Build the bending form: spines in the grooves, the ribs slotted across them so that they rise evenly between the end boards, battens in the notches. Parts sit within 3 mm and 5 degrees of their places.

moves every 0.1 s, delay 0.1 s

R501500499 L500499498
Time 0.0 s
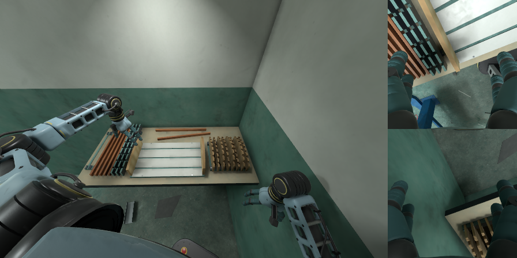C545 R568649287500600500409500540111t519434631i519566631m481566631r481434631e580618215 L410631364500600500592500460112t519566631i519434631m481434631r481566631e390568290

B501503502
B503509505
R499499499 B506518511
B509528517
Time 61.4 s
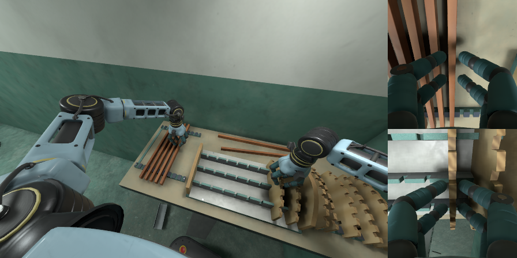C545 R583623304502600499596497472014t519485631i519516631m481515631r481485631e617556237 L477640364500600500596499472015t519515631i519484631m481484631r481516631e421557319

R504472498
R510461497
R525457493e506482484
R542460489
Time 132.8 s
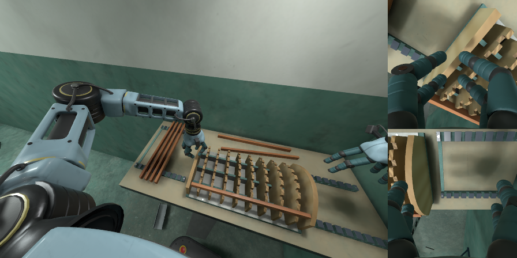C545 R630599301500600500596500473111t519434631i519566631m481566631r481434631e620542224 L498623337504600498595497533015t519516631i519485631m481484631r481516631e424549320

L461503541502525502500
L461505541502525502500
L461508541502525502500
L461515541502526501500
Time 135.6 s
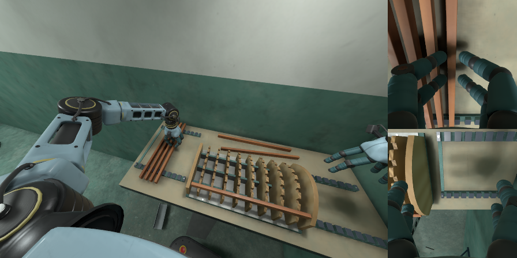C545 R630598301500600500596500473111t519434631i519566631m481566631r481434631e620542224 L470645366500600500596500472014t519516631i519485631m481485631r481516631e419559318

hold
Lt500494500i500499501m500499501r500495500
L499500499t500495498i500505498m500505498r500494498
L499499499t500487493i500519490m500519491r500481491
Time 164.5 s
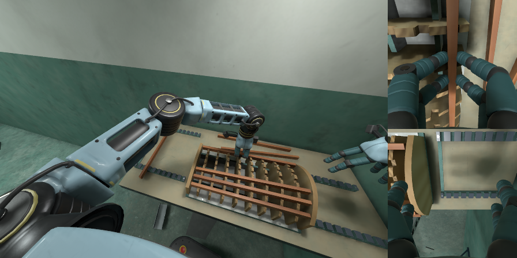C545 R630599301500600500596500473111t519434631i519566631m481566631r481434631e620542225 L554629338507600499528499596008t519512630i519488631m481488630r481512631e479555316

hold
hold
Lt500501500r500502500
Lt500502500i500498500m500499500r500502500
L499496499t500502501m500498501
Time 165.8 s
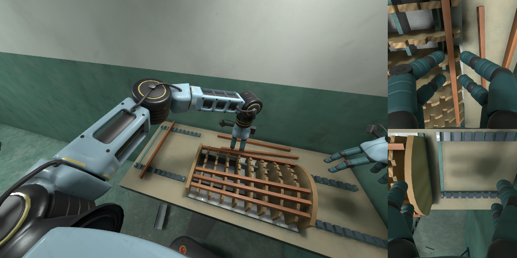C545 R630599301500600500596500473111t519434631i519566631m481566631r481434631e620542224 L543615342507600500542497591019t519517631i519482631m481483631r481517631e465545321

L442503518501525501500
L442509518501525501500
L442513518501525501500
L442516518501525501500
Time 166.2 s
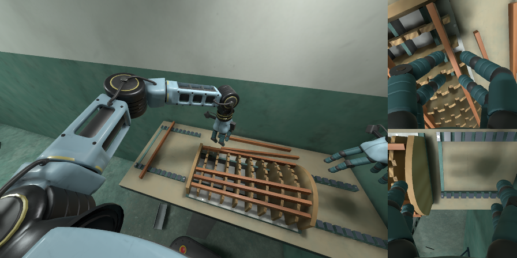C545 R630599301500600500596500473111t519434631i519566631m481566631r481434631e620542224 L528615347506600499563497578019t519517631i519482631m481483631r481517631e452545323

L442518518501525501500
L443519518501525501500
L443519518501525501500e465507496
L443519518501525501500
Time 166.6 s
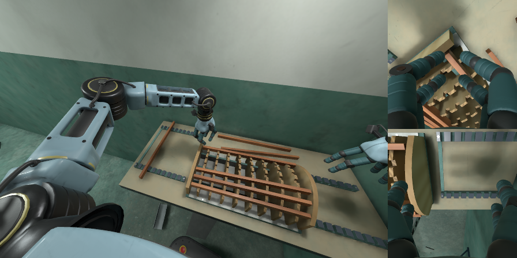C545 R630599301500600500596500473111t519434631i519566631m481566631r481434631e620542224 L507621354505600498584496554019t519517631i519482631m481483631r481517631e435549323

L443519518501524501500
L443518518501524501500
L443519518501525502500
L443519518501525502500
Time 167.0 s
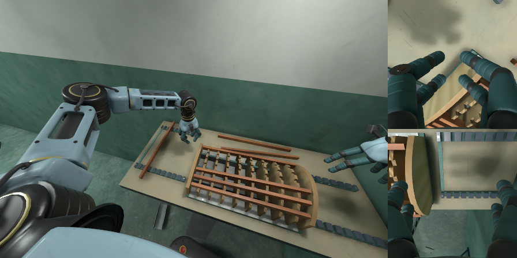C545 R630599301500600500596500473111t519434631i519566631m481566631r481434631e620542224 L491627359504600498594496533019t519517631i519482631m481483631r481517631e426550321

L443519518501525502500
L443519518502525501500
L443518518502525501500
L446517516502524501500
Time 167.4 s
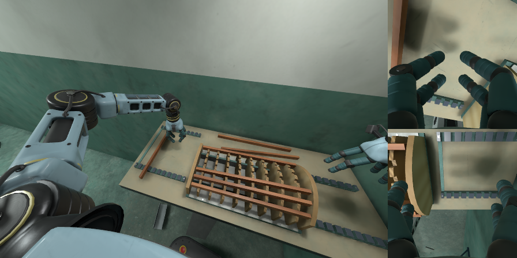C545 R630599301500600500596500473111t519434631i519566631m481566631r481434631e620542224 L473633365502600498600498505019t519517631i519482631m481483631r481517631e417554317

L451516515501521502500
L460513512501518502500e492503495
L470510509501514501500e497501499
L480506506501509501500e498499498
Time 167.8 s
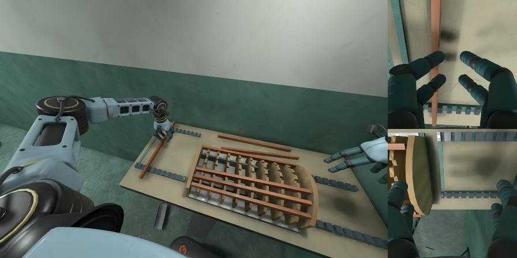C545 R630599301500600500596500473111t519434631i519566631m481566631r481434631e621542224 L456639370501600499598499480019t519517631i519482631m481483631r481517631e412556314

Le500501500
L495501500
hold
hold
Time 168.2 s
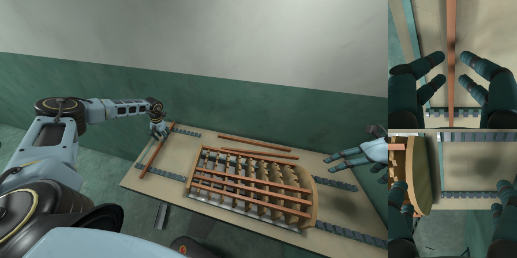C545 R630599301500600500596500473111t519434631i519566631m481566631r481434631e620542224 L451641372500600499596500473019t519517631i519482631m481483631r481517631e411556314

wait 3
L501499498
L502499498
hold
hold
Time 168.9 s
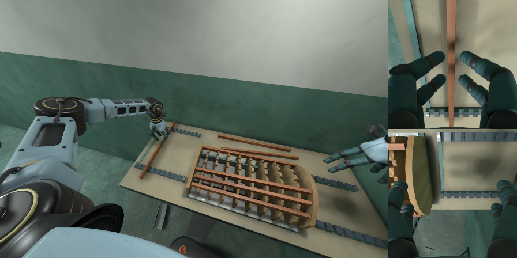C545 R630599301500600500596500473111t519434631i519566631m481566631r481434631e620542224 L452641372500600500596500473019t519517631i519482631m481483631r481517631e411556314

L500499499
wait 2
L498501499
L497504500500501500500
L497509500
L498513499
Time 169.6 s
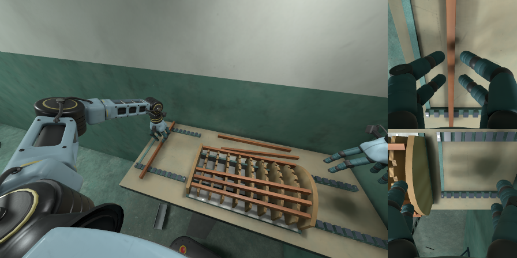C545 R630599301500600500596500473111t519434631i519566631m481566631r481434631e620542224 L451641372500600500596500472019t519517631i519482631m481483631r481517631e411556314

L499515499
L499515499t500495500i500506500m500505500r500496501
L500512499
L500508498t500495500i500506500m500505500r500496500
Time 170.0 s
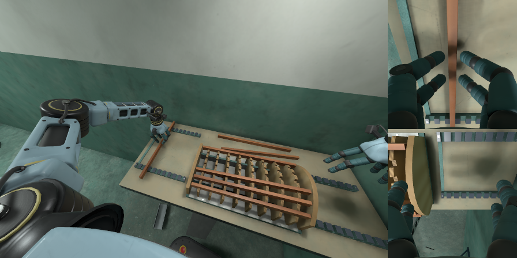C545 R630599301500600500596500473111t519434631i519566631m481566631r481434631e620542224 L451646372500600499596500472017t519516631i519483631m481484631r481517631e412558314

Lt500494500i500506500m500505500r500494500
L500500499t500499500i500501500m500503500r500494500
Lt500495498i500509496m500508497r500492497
L499498499t500486493i500523488m500521489r500480489
L499492499t500478488i500534479m500532480r500469480
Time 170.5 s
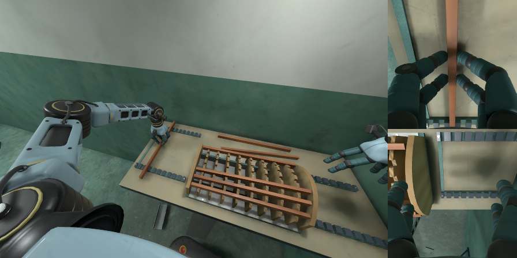C545 R630599301500600500596500473111t519434631i519566631m481566631r481434631e620542224 L451648372500600499596500472008t519512631i519488632m481488631r481512632e413559315

L500484499t500477486i500535476m500534477r500467477
L504471497501498499500t500478487m500533478r500468478
L510461494500495499500r500468479
L523454489500489499500i500534477
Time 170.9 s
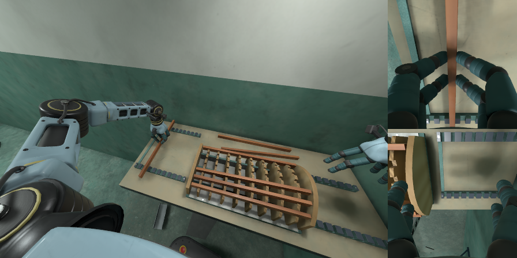C545 R630599301500600500596500473111t519434631i519566631m481566631r481434631e620542224 L451644372500600500596500472005t519510630i519489631m481489631r481511631e411558314

L535454484499484499500
L546460479499479499500
L552467477498477499500e518486510
L555476475498475499500
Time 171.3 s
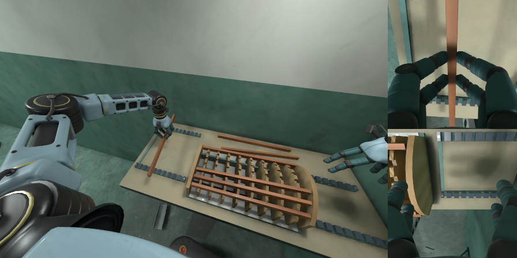C545 R630599301500600500596500473111t519434631i519566631m481566631r481434631e621542224 L461629368502600500599498487005t519510630i519489631m481489631r481511631e410553313

L556482475498475499500
L556486474498474498500
L556488475498474498500
L556489475498474498500
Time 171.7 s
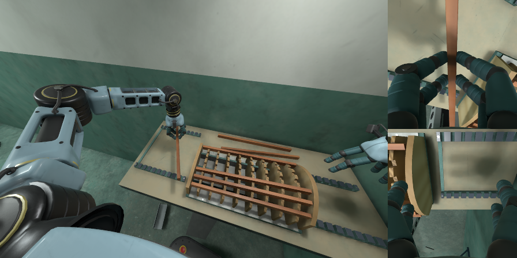C545 R630598301500600500596500473111t519434631i519566631m481566631r481434631e620542224 L479622361503600499599498515005t519510630i519489631m481489631r481511631e417549317

L556489475498475499500
L555489474498475499500e538492511
L555489474498475499500
L555490475498474498500
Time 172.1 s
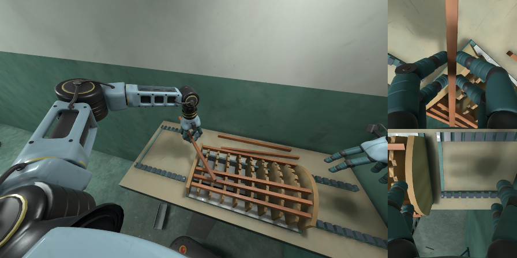C545 R630598301500600500596500473111t519434631i519566631m481566631r481434631e620541224 L500618352504600498589497546005t519510630i519489631m481489631r481511631e431546322

L555490475498474498500t500479489m500533477
L555490475497474498500
L555489475497475499500
L555489475497475499500
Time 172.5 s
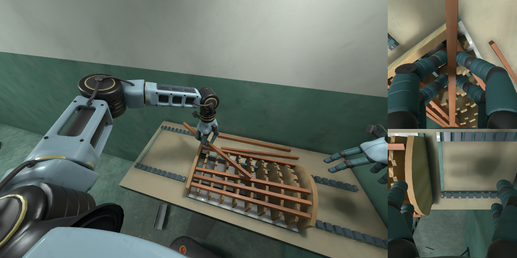C545 R630599301500600500596500473111t519434631i519566631m481566631r481434631e620542224 L518616344506600497572498570005t519510630i519489631m481489631r481511631e445545323

L555490475497475499500
L555492475497475499500
L554495475497475499500e551497490
L549503477498477499500e546503489
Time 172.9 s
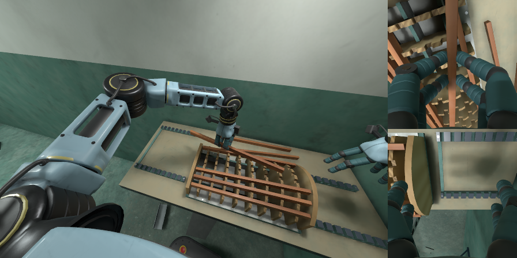C545 R630599301500600500596500473111t519434631i519566631m481566631r481434631e620542224 L537613337507600495549500587005t519510630i519489631m481489631r481511631e460545322

L542512480498480499500e540506488
L528518486499486499500e528513492
L515520492e517513495
L506514497e508508497
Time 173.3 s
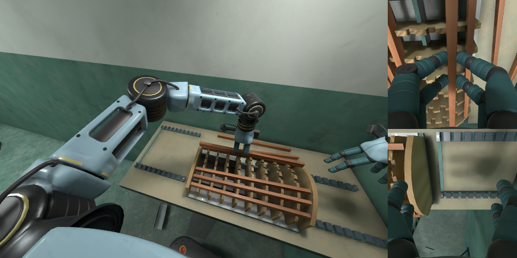C545 R630599301500600500596500473111t519434631i519566631m481566631r481434631e620542224 L550616331509600495530502595005t519510630i519489631m481489631r481511631e471547319

L501508498500499499500e504506499
L499502499e501501499
Le501502500
hold
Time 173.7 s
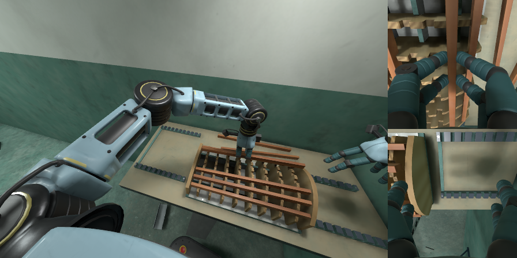C545 R630599301500600500596500473111t519434631i519566631m481566631r481434631e620542224 L551619330509599495528502596005t519510630i519489631m481489631r481511631e472548319

hold
hold
L497503500507499497500
L496507499513499495500
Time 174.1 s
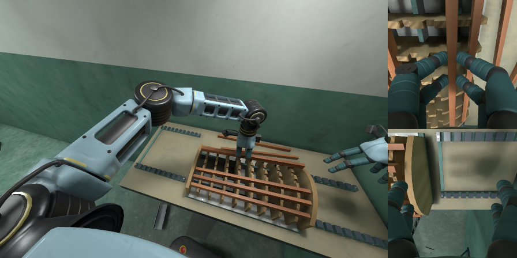C545 R630599301500600500596500473111t519434631i519566631m481566631r481434631e620542224 L551620330509599495528502596005t519510630i519489631m481489631r481511631e472548319

L495511497517498494500t499480489i500535476
L496512495517498494500
L497509494512499495500
L498506494
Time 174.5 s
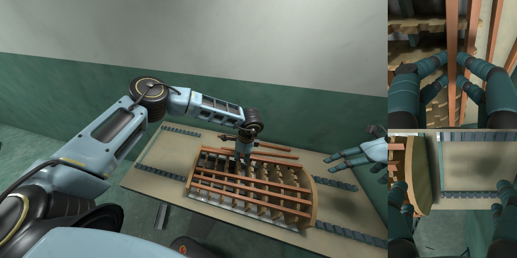C545 R630599301500600500596500473111t519434631i519566631m481566631r481434631e620542224 L550623330515598514526483595005t518510630i519489631m481489631r481511631e469545320

L498504497497501500500
L499505500490501503500
L500506503485502505500
L501507504483502505500
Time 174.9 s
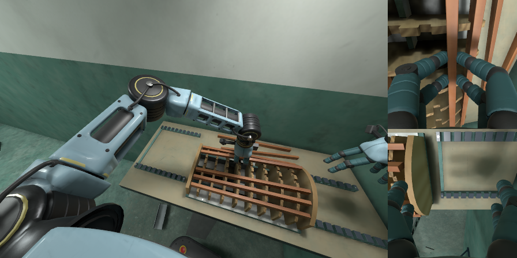C545 R630599301500600500596500473111t519434631i519566631m481566631r481434631e620542224 L550625330516598513526484595005t518510630i519489631m481489630r481511631e469546320

L501506503486502504500
L500504502491501502500
hold
hold
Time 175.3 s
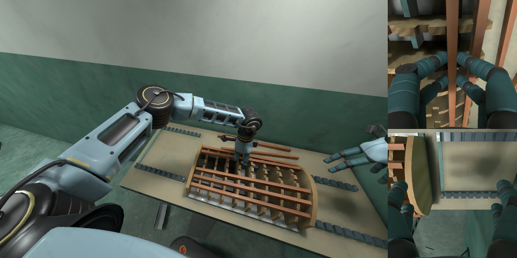C545 R630599301500600500596500473111t519434631i519566631m481566631r481434631e620542224 L551627331511599496528501596005t518510630i519489631m481489630r481511631e472552319

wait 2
Lt500489496i500519491m500519491r500482492
Lt500501500i500501500m500501500r500501500
Lt500502500i500498500m500498500r500502500
Lt500504500i500496500m500496500r500504500
